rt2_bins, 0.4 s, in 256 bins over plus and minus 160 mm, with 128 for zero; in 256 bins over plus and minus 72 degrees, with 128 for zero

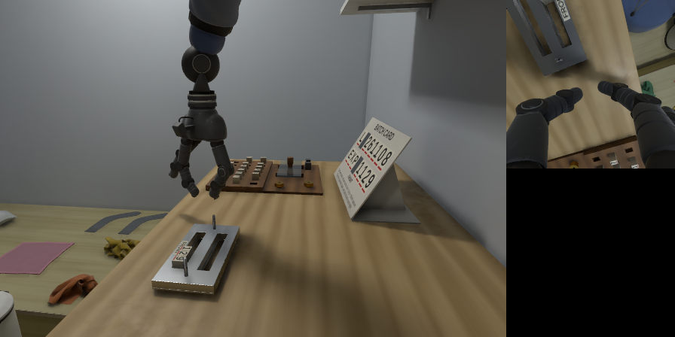R 354 -612 885, -1 1 -100, 38 92 1, 71, tips 0 -24 177, 15 21 178, -15 118 160. Base. Camera -298 -849 1122, 94 19 -27, 19 -98 -1

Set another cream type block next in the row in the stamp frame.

0 201 138 128 128 128 130 135 128 128 128 128 128 128 128 128 128 128 128 128
